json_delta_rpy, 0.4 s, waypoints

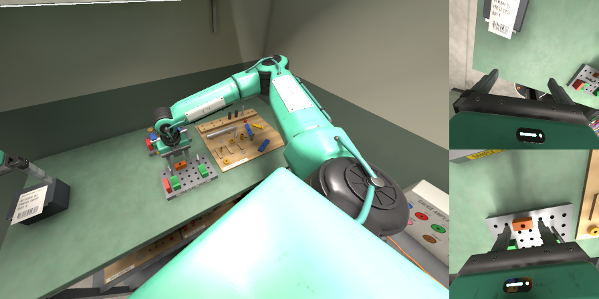R 537 -152 930, 0 0 -100, -19 -98 0, 59. L 566 239 1093, 0 0 -100, 0 -100 0, 110. Base. Head -40 48. Camera 117 -49 1439, 51 -43 -75, -64 -77 0

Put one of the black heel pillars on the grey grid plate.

{"right": {"position": {"x": 24.1, "y": -76.6, "z": 40.4}, "rotation": {"roll": -0.1, "pitch": 0.1, "yaw": 0.0}}, "left": {"position": {"x": -0.3, "y": -0.4, "z": 0.2}, "rotation": {"roll": 0.0, "pitch": -0.1, "yaw": 0.0}}, "base": {"forward": -0.1, "left": 0.1, "turn_left": 0.0}}
